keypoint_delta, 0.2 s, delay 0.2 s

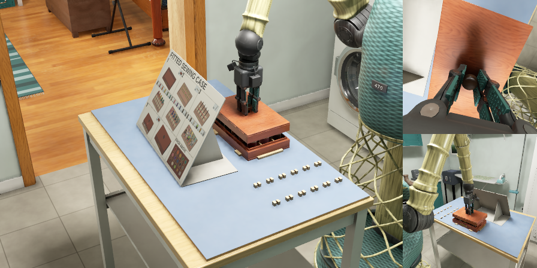R 131 908 1693, 0 100 2, 88 -1 47, 27. Base. Camera 1032, -1 51 86, 100 3 0

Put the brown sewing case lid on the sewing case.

R502529495524499511478499486
